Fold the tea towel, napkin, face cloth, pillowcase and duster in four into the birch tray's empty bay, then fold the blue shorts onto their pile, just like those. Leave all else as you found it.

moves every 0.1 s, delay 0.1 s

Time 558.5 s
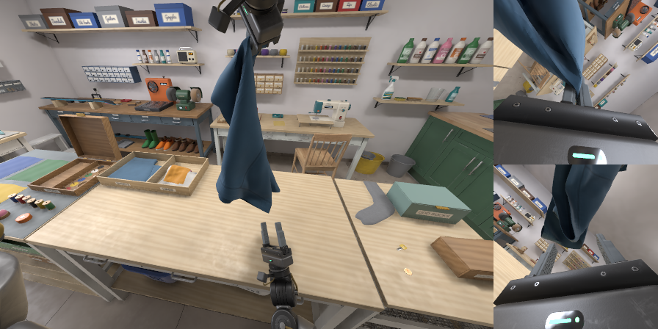C535 R522632339484436575548429449075e574651247 L505505371494556583458423549004e456477284

hold
hold
hold
hold
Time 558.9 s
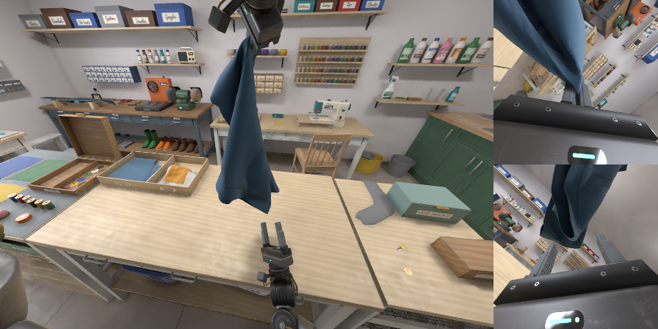C535 R522632339484436575548429449075e574651247 L505505371494556583458423549004e457477284

hold
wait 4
R499495505
R498491510500500500497
R497488513
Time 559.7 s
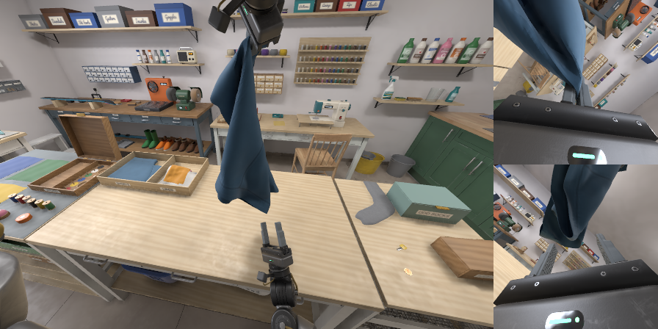C535 R522631340484436575548429449075e574650248 L505505371494556583458423549004e456477284

R497488514
R497488514
R498488513e500494514
R498489513
